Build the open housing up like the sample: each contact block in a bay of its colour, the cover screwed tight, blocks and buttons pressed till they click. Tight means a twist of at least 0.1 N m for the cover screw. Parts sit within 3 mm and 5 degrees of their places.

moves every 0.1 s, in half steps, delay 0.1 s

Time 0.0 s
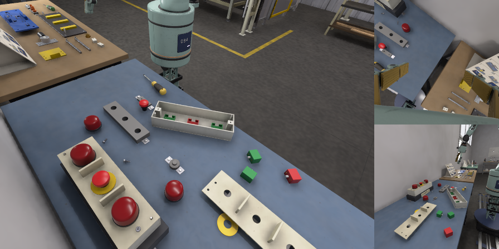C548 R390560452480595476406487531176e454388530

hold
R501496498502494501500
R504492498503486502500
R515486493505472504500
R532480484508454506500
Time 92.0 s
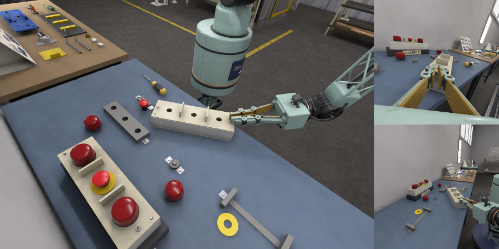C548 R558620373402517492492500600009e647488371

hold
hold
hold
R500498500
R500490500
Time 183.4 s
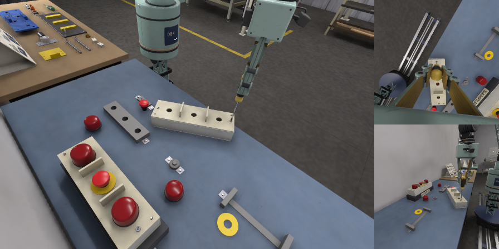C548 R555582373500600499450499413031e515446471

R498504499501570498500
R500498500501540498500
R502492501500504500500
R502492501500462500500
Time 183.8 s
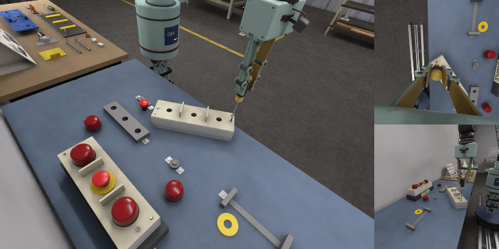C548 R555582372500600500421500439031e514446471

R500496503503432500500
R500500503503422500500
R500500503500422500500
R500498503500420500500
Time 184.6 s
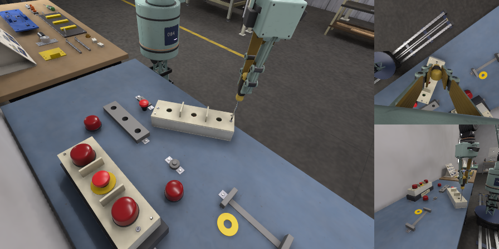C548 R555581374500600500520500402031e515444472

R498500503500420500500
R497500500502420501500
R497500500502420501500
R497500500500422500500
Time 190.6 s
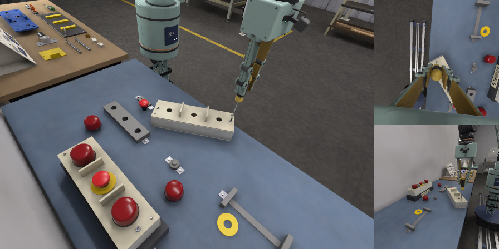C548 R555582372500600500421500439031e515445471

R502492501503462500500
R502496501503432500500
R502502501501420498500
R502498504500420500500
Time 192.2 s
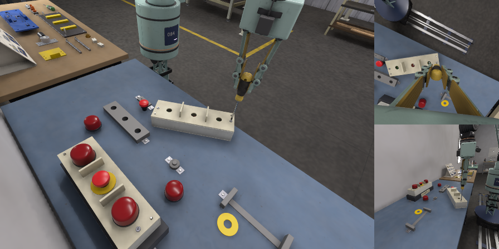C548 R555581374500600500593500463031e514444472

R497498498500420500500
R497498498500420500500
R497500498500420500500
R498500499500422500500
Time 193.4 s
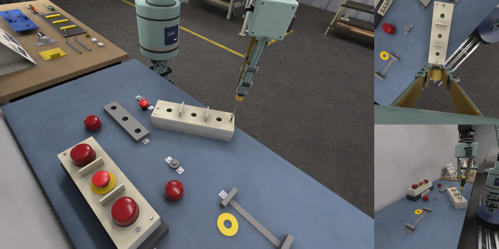C548 R553581373500600500504500600031e513445471

R501502498500420500500
R502504497500420500500
R502506497500436500500
R501508498500468500500
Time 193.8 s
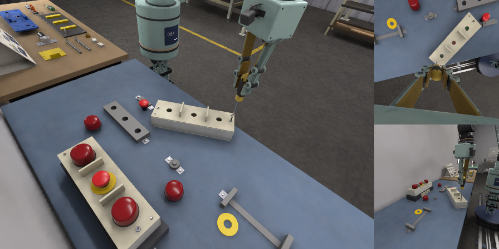C548 R553582372500600500447500585031e514446471

R499508502
hold
R500506500
hold
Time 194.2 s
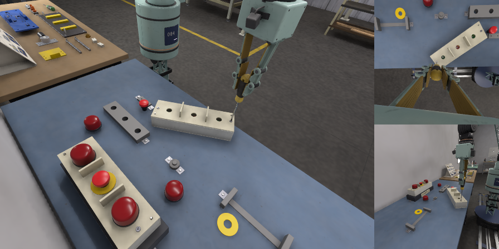C548 R553582372500600500440500580031e514445471

hold
R499506502500534500500
R498506503500568500500
R498506503500582500500
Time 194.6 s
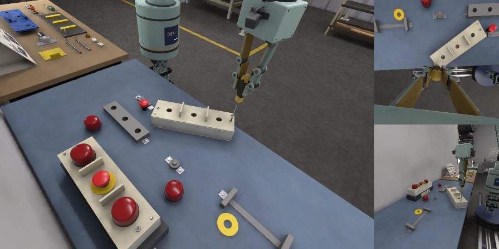C548 R553582372500600500454500589031e514445471

R498506503500582500500
R499506502500582500500
R500508503500582500500
R500508503502582501500
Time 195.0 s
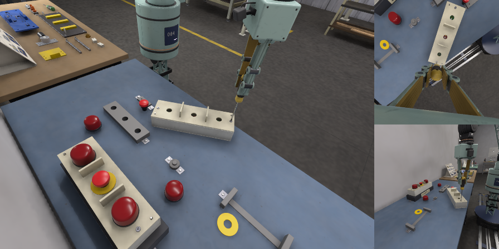C548 R553582373500600500514500599031e514445471

R499508504500582500500
R499508504500582500500
R500506503500582500500
R502506501502582501500
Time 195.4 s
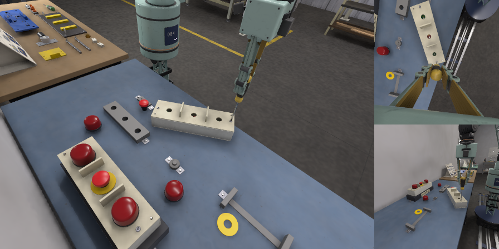C548 R553582374500600499568501573031e513444472

R503506502502582501500
R502506504500580500500
R500506503500582500500
R502506501503582500500
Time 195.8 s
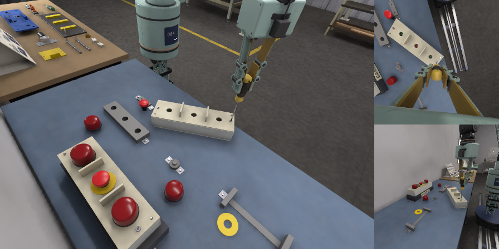C548 R554582374500600499596501528031e514444472

R503506500503582500500
R503506502502582501500
R503506502500582500500
R502506501500582500500
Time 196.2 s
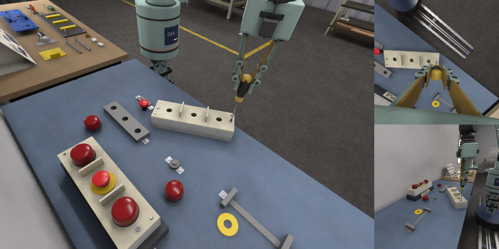C548 R555582374500600499592500460031e515444472

R501506498503582500500
R504506498503580500500
R503506500500580500500
R503506500500582500500
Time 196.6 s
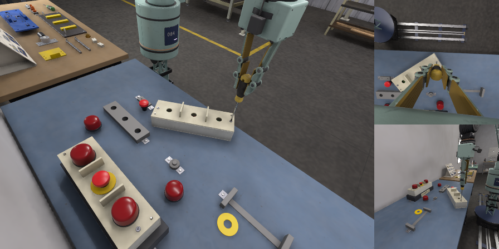C548 R555582374500600500559500419031e515445472

R501506498501582498500
R500506497501582498500
R501506498501582498500
R501506498500582500500
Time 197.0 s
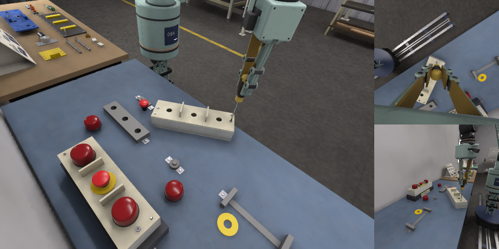C548 R555582373500600500494500400031e515445471

R501506498500582500500
R500506497501582498500
R500506497501582498500
R500504497501572498500
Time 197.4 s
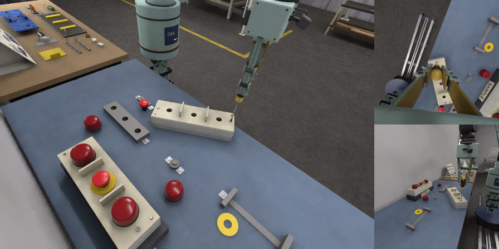C548 R555582373500600500438500422031e515446471

R500498500500540500500
R500492503500502500500
R500492503501462498500
R502494504501432498500
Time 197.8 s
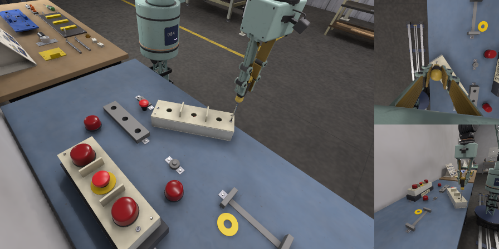C548 R555581373500600500425500434031e515445471

R502500501501422498500
R500500503500422500500
R500500503500422500500
R500498503500420500500
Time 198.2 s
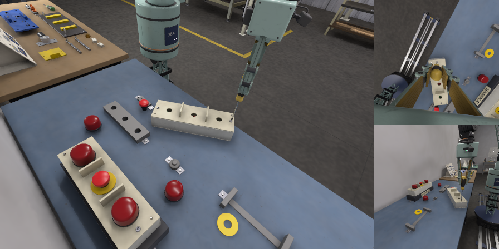C548 R555581373500600500475500403031e515445472

R500500503500420500500
R499500504500422500500
R498500503500422500500
R498500503502420501500
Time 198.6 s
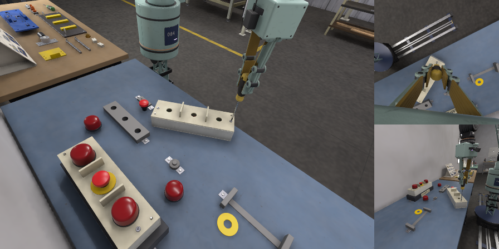C548 R555581374500600500534500406031e514444472

R496500502502420501500
R497500500500420500500
R496500502500422500500
R496500502500422500500
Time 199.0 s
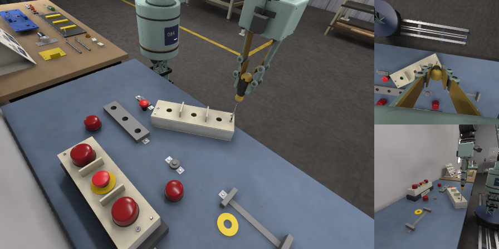C548 R555581374500600500582500443031e514444472

R497500500500420500500
R497498500500420500500
R498498499500420500500
R497498498500422500500
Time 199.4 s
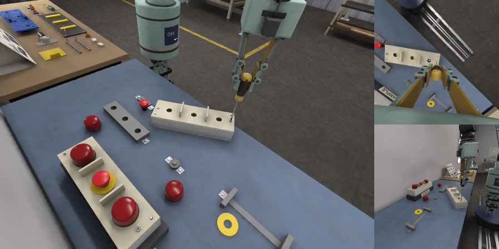C548 R554581375500600500600500501031e514444472

R497500498500422500500
R497500498500420500500
R497500498500420500500
R497500498500422500500
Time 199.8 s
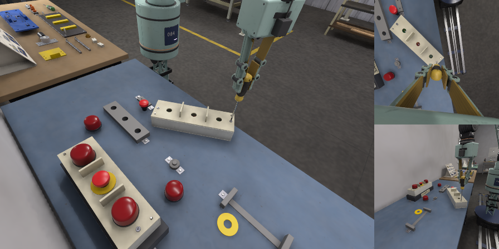C548 R553581374500600500581500558031e514444472

R500500497500422500500
R500498497500420500500
R500500497500420500500
R500500497500420500500
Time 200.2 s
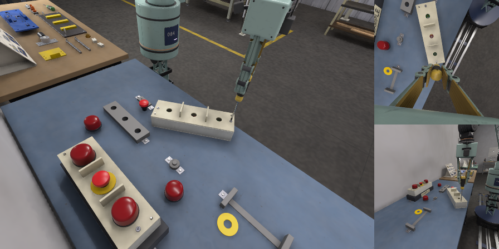C548 R553581373500600500533500594031e513444472

R501500496500420500500
R500500497500420500500
R501502498500422500500
R502502497500422500500
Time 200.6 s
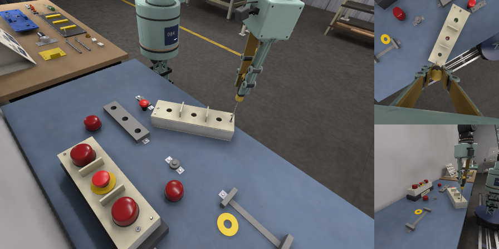C548 R553581373500600500480500598031e514445471

R502504497500436500500
R501510498500468500500
R500510500
hold
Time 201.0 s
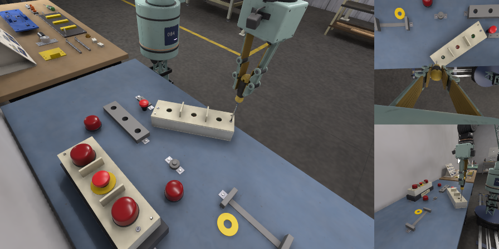C548 R554582372500600500440500580031e514446471

hold
R499506502500536500500
R498506503500570500500
R498506503500582500500
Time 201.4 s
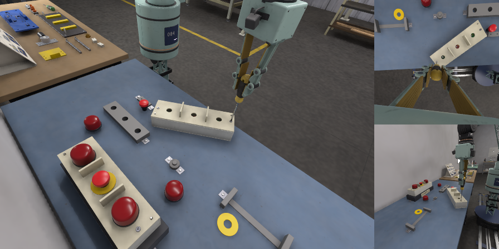C548 R553582372500600500448500586031e514446471

R499506502500582500500
R499506502500582500500
R499506504500580500500
R499506504500580500500
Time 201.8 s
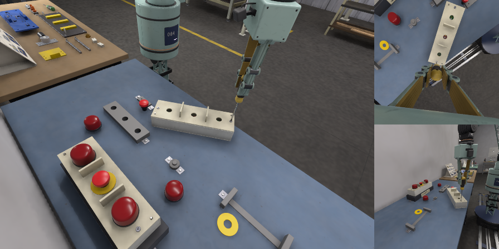C548 R553582373500600500514500599031e514445471

R500506503500580500500
R500506503502580501500
R500506503502580501500
R500506503500580500500
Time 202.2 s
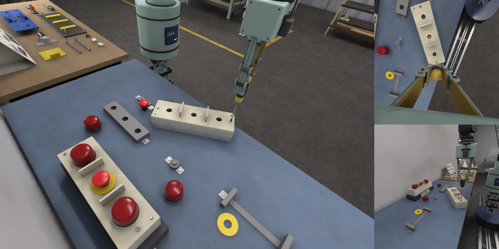C548 R553582374500600500568500574031e514444472

R500506503500572500500
R502506501502564501500
R502506501502560501500
R500506503500558500500
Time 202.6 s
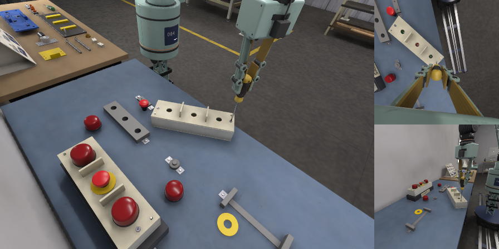C548 R554582374500600500593500536031e514444472

R500506503500558500500
R502506501502558501500
R503506500502558501500
R502506501502558501500
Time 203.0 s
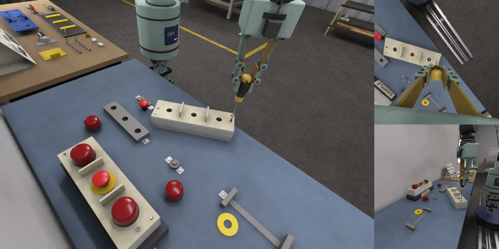C548 R554582374500600499600500493031e514444472

R502506501500558500500
R502506501501558498500
R502506501500558500500
R503506500502556501500
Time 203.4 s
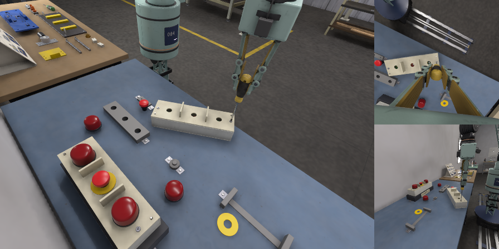C548 R555582374500600499588500452031e514444472

R503506500502558501500
R501506498501558498500
R500506500501558498500
R503506500501558498500
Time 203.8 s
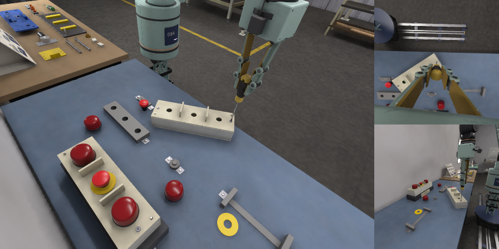C548 R555582374500600499560500420031e515445472

R503506500502558501500
R502506501500558500500
R501506498501558498500
R501506498501558498500
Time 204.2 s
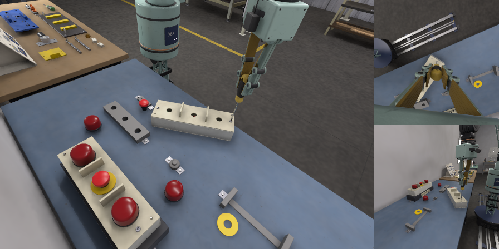C548 R555582374499600499515499401031e515445471

R501506498501558498500
R500506500500558500500
R500506500500560500500
R501506498501560498500
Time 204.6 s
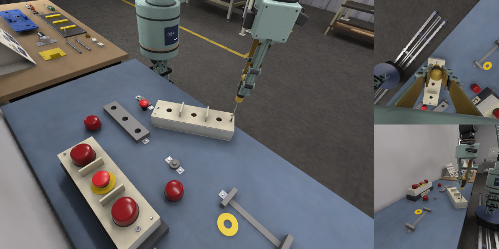C548 R555582373500600499479499402031e515446471

R500508497501560498500
R500508497501558498500
R500508500500548500500
R500500500500494500500
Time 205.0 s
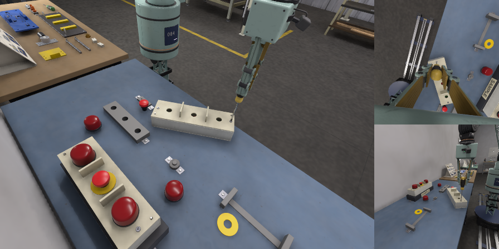C548 R555582373500600500441500419031e515446471

hold
hold
hold
hold
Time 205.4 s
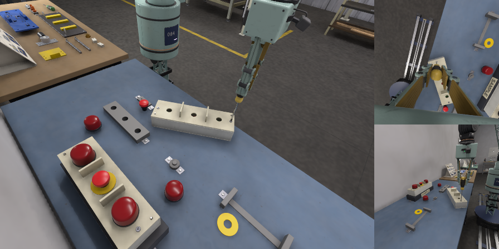C548 R555582373500600500444500417031e515446471

R500490500
R500480500500496500500
R496468505504482495500
R487464511508466493500
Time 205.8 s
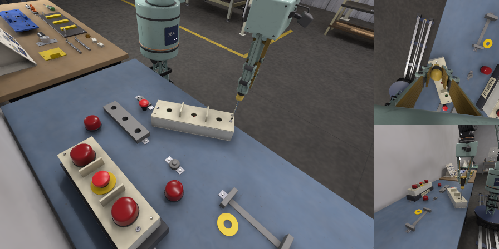C548 R555578373501600501449501414031e514444472

R470462525513452489500
R455466539517442487500
R439472550518438486500
R429480557521436485500
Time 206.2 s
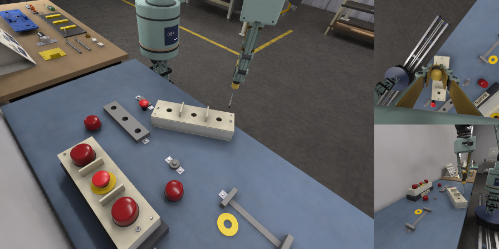C548 R546571380507599511488511401031e505439473

R417486566522434486500
R411492571521434488500
R407498576521432488500
R403502578521430488500
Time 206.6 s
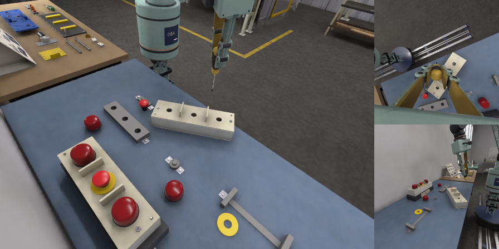C548 R530570394509597524533520408031e497435474

R401508579520432490500
R401512581521434491500
R402514580521434491500
R403520578520432490500
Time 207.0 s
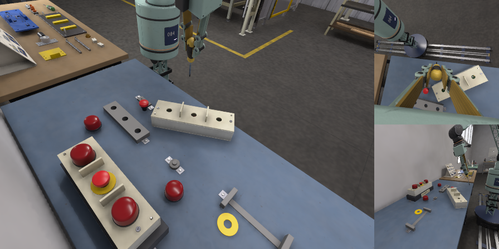C548 R507572413501592540579524443031e487430476

R403526578520432490500
R405532577519432491500
R407540573519430491500
R411546571517430490500
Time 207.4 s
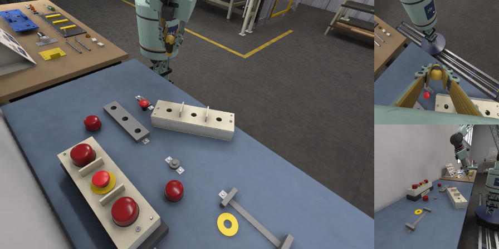C548 R486579430488587548598518492031e482428477

R417552566517430490500
R426560557517430490500
R443572545516432492500
R459580532514438491500
